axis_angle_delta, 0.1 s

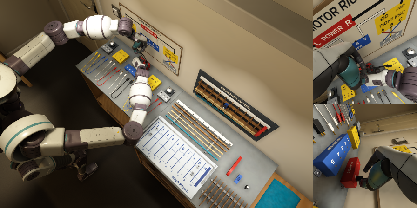R 928 -40 74, 74 14 -65, -1 98 19, 14, tips 21 34 153, 23 82 155, 9 54 91. L 878 -63 255, -28 -8 -96, -96 0 28, 0, tips 24 -49 134, 28 -66 136, 9 -56 78. Base. Camera 286 -821 1421, 30 31 -90, 70 -71 -1

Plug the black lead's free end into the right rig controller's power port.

right position: -3.7 -0.8 1.6; rotation: -0.99 0.11 0.00 3.6; gripper: 1.3; thumb: 0.0 0.0 0.0; index: 0.0 0.0 0.0; middle: 0.0 0.0 0.0
left position: -0.1 0.0 0.0; thumb: 0.2 -1.5 -0.9; index: 0.3 1.5 -0.9; middle: 0.0 0.0 0.0
base: 0.0 0.0 0.0
